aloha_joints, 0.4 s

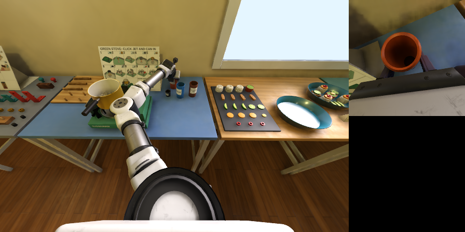R joints -37 86 86 68 112 53 -25, 1023 7 80, 66 -12 -74, -19 -98 0, 57. Torso joints 640. Base. Head 0 50. Camera 247 0 567, 64 0 -77, 0 -100 0
[-0.645, 1.496, 1.501, 1.182, 1.957, 0.922, -0.435, 0.52, 0.640, 0.000, 0.000, 0.000, 0.001, 0.872]

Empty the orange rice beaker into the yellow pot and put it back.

[-0.645, 1.495, 1.501, 1.182, 1.958, 0.920, -0.436, 0.77, 0.640, 0.000, 0.000, 0.000, 0.001, 0.872]
